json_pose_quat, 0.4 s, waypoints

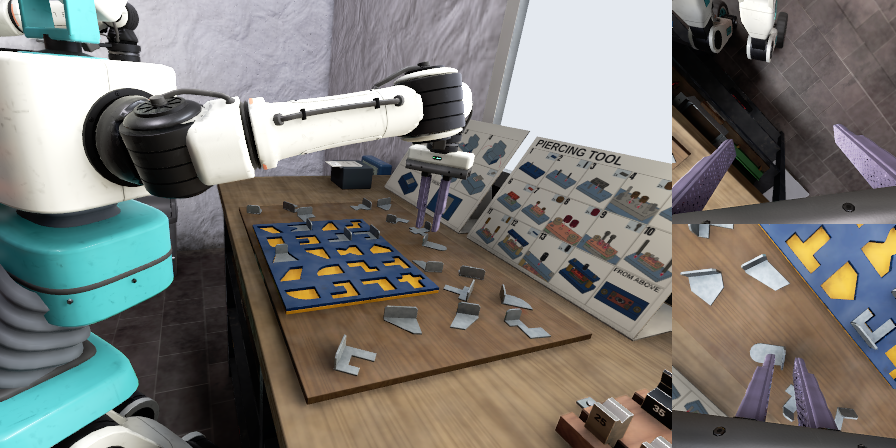R 561 -410 62, 0 1 -100, -1 100 1, 24. L 331 275 182, 0 1 -100, -31 95 0, 128. Base. Camera -229 -604 350, 82 44 -36, 50 -86 8
{"right": {"position": [0.561, -0.410, 0.062], "rotation": [0.001, 0.003, -1.000, -0.003], "gripper": 0.024}, "left": {"position": [0.331, 0.275, 0.182], "rotation": [0.002, -0.159, 0.987, 0.002], "gripper": 0.128}, "base": [0.000, 0.000, 0.000]}

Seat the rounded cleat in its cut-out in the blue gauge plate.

{"right": {"position": [0.563, -0.410, 0.034], "rotation": [0.001, 0.000, -1.000, 0.000]}}
